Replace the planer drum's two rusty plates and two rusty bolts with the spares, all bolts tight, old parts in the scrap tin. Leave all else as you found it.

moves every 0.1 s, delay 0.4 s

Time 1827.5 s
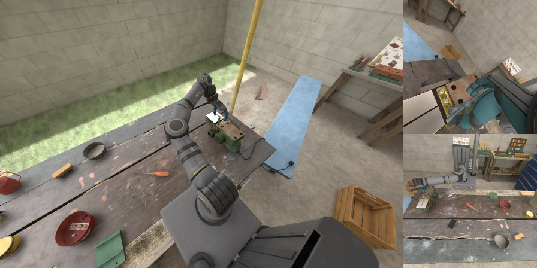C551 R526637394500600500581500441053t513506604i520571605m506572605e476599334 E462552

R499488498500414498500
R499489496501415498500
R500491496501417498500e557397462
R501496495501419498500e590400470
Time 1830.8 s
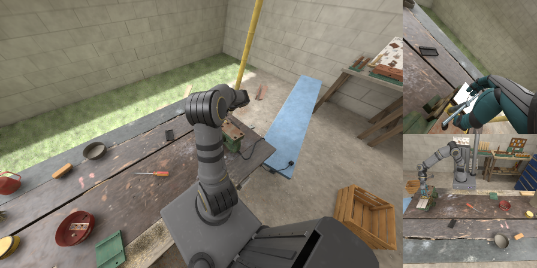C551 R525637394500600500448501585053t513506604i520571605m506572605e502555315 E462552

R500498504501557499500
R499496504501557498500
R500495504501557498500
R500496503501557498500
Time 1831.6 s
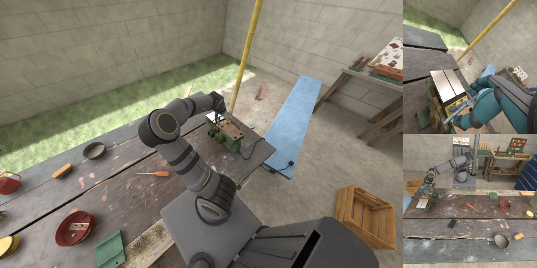C551 R525638394499600499560502580053t513506604i520571605m506572605e470570310 E462552

R502501500500558499500
R503500500500558499500
R503500499500558499500
R503500499500555500500e541510537
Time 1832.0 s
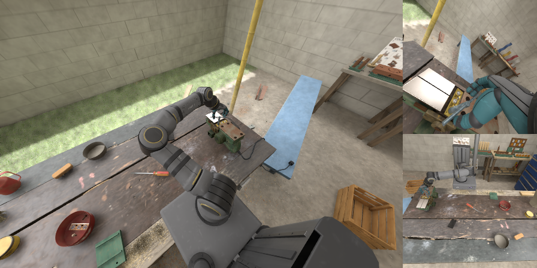C551 R525637395499600500594501533053t513506604i520571605m506572605e461591317 E462552

R502500499500541500500
hold
hold
hold
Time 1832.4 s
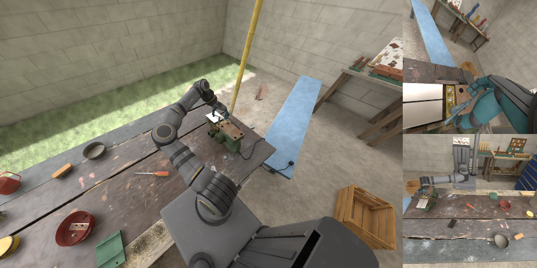C551 R526637395500600500596500474053t513506604i520571605m506572605e468598328 E462552

hold
hold
R500499500500475500500
R499498501500450500500e461493467
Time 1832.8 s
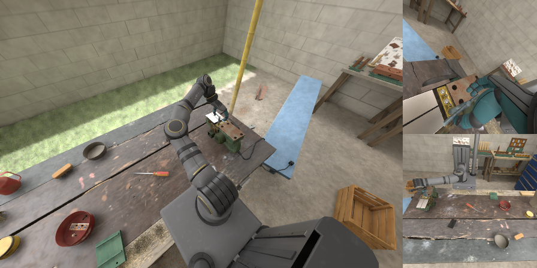C551 R526638395501600500581500442053t513506604i520571605m506572605e476600334 E462552

R497494500500429500500
R497491499500419499500e456471445
R498489498500415499500e471452445
R498489498500414498500
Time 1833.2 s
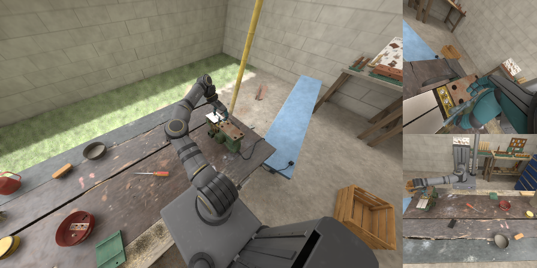C551 R526638395500600500583500444053t513506604i520571605m506572605e476600334 E462552

R499489497501415498500
R500491496501417498500
R501495495501419498500e590399470
R501498496501419498500e606419481
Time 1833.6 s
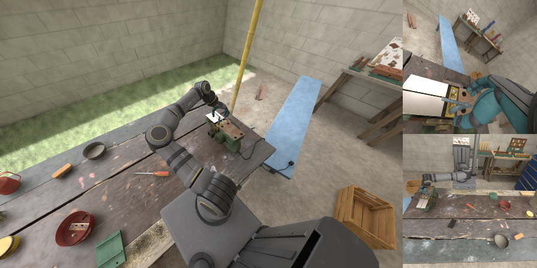C551 R525635395498600500598502518053t513506604i520571605m506572605e463593319 E462552

R500497498502418499500e598449496
R500493499503416500500
R500491500504414501500
R501493500503413501500e537520546
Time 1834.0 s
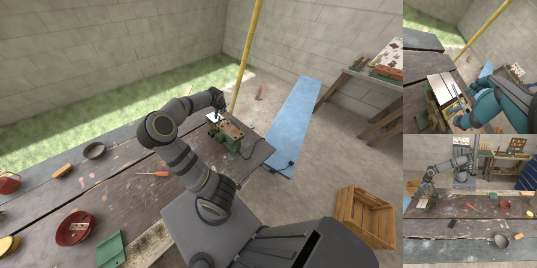C551 R525633394498600498549503587053t513506604i520571605m506572605e474564308 E462552

R502497500502413502500e530532555
R503500499501415502500
R503505498499433502500
R502510497499458502500
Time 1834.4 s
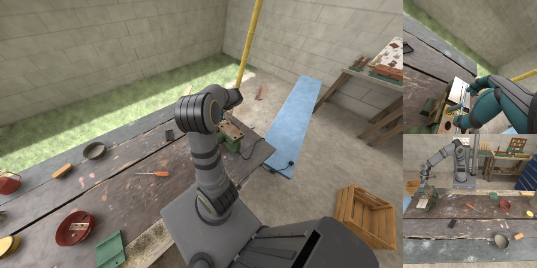C551 R525633393501600497467503594053t513506604i520571605m506572605e500552310 E462552

R501515497
R500517498
R500515499
hold
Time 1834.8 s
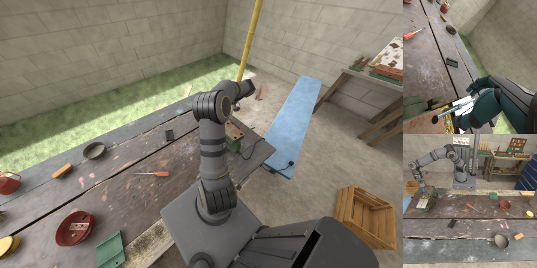C551 R525632394502600501407501536053t513506604i520571605m506572605e508562325 E462552

hold
hold
hold
hold
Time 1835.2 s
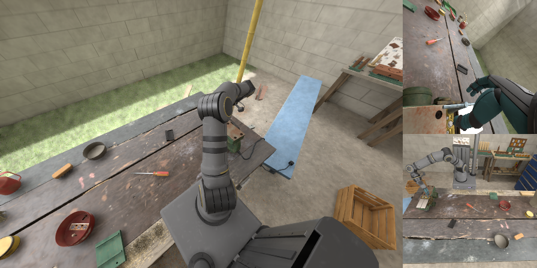C551 R526636393500600501402500519053t513506604i520571605m506572605e510566329 E462552

R499500500500516500500
R499500501500533500500e487484482
R498499501500547500500
R499499501500554500500
R499499501500556500500
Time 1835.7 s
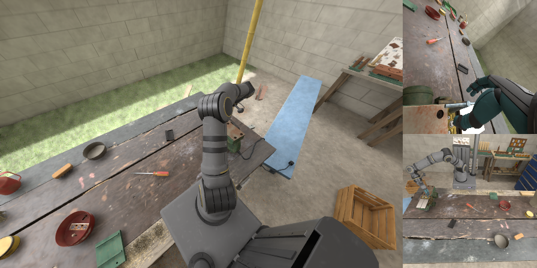C551 R525638393500600500402500519053t513506604i520571605m506572605e510566330 E462552

R499499501500557501500
R499500501501557500500e481479464
R499500501501557500500m499500500
R500500501501557500500t501501501
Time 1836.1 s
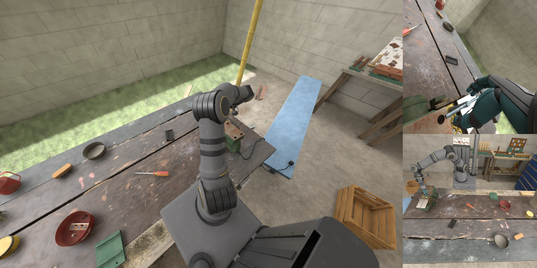C551 R525637393501600500416501554053t513506604i520571605m506572605e506560323 E462552

R500500501500557500500e466499478
R500500502500557500500t503501501
R500500503500557499500
R500498504501557499500t504501500e415551504
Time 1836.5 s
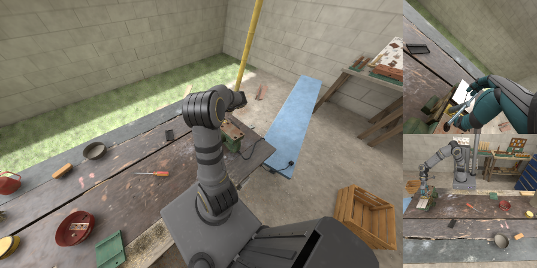C551 R525638394500600500461500592053t511506604i520571605m506572605e501554313 E462552

R499496504502558498500t503502500i500499500m499498499
R499496504502558498500t503506500i500497500m499496499
R499497503502558498500t503511499i500495500m499494499
R501497503501558498500
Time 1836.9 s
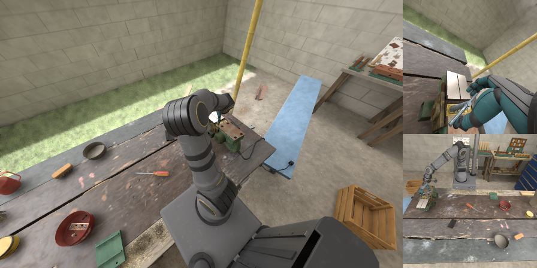C551 R525638394499600498519502598054t510506605i520571605m506573605e489555308 E462552

R502498501500557498500t504507500i500499500m499496500
R502499501500548498500t504504501m499497500
R502499500500537498500t505502501i500503501e500535519
R502499499500528499500t506501500i500503500m498498499
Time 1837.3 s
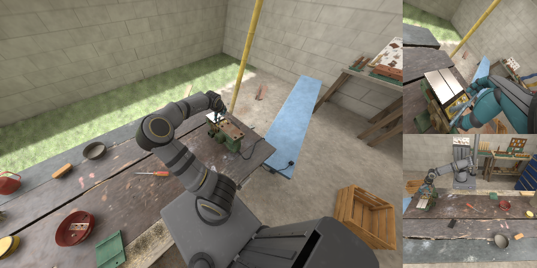C551 R525638394499600499571501571051t509507604i520569605m506572605e466575311 E462552

R502499499500523499500t506501500
R502499499500521500500t506500501
R500500500500495500500t506500501i500501500m498498500
hold
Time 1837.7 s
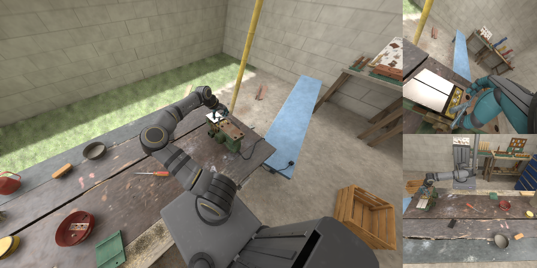C551 R525638395500600500596500527049t506509604i520568605m507573606e461592317 E462552

hold
hold
hold
R499499500500478500500t504504500i500494500m499495499
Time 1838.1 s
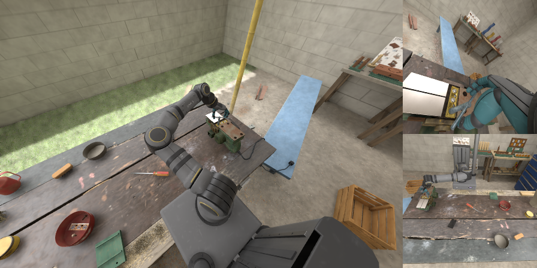C551 R526638395500600500600500509051t506507604i520570605m507572605e463595320 E462552

R498499500500456500500t504509500i500492500m499493499e500462477
R498499499500437500500t503512499i499491500m499492499
R499499497500429499500t502511499i499494499m500494499
R500501496500427499500t501509498i499493499m500494499
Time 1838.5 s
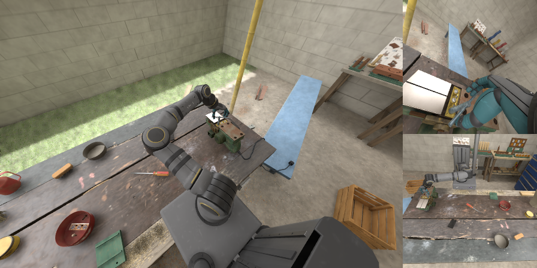C551 R526638395500600500598500520051t509508605i520571605m506572606e462593319 E462552

R500501496501430499500t500499500i501499500m500499500e591410481
R500499498501449498500t499501501i501497501m500497501e576439487
R500496500502470499500t499501501i501497501m500497501
hold
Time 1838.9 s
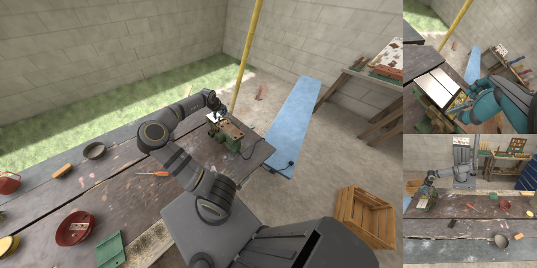C551 R525637395498600499575502566033t513518604i519562605m505564605e465578312 E462552

R499498501501495500500t500499500i500499500
Rt500504499i499497499m500498499
Rt500501500i499500500m500498500
Rt500504500i500498500m500499500
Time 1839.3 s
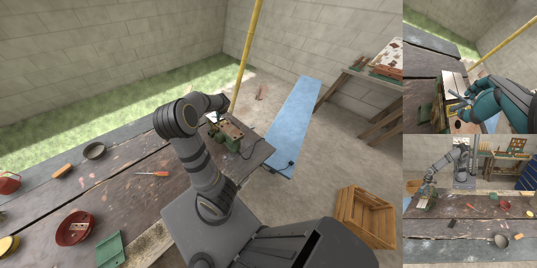C551 R525638394500600499524501597027t513520604i520559605m505561605e487556307 E462552

Rt501506499i500497500m500498500
Rt500499500i500501500m500499500
Ri500502500
hold
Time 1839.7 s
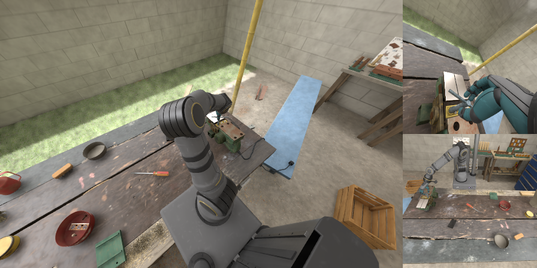C551 R525638394500600500520500598021t513523604i519556605m505558605e489554307 E462552

hold
R501504500499495500500
R502508500499490500500
R502513500499485500500
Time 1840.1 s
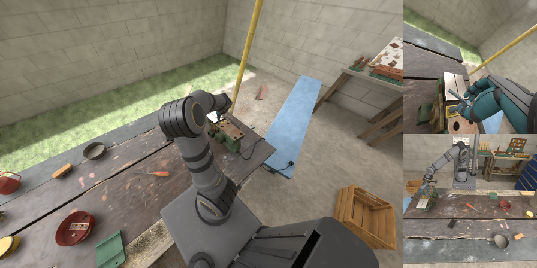C551 R525638394500600500520500598021t513523604i520556605m505557605e489554307 E462552

R503517501499483500500
R502522500
R501526500
R501521500
R500514500
